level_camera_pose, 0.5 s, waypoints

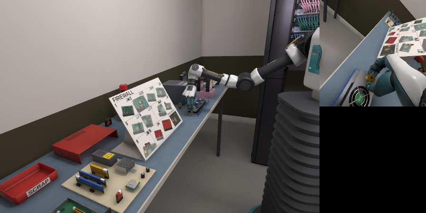R 178 426 1128, 0 100 1, -44 0 -90, 19, tips 15 29 124, 24 64 126, 6 63 125, -10 41 61, -21 40 55. Base. Camera 479, -2 34 94, 100 6 0
R545606532500600501456500410019t500500500i500500500m500500500r500500500l500500500 B500500500

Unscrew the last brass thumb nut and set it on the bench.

R545606532500600500477500403035t500492500i500510499m501510500r500500502l500499502
